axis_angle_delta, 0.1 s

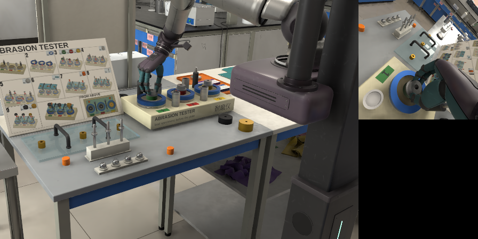R 591 114 114, -1 0 -100, -14 99 0, 24, tips 15 26 124, 24 66 125, 6 65 125, -10 42 56, -22 42 51. Base. Camera -577 876 584, 73 -56 -39, -59 -81 6

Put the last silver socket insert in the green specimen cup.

position: 0.0 0.0 -0.1; rotation: -0.79 0.61 0.05 0.1; gripper: 2.6; thumb: 0.0 -0.2 0.0; index: 0.0 0.2 0.0; middle: 0.0 0.2 0.0; ring: 0.0 0.0 0.0; little: 0.0 0.0 0.0
base: 0.0 0.0 0.0
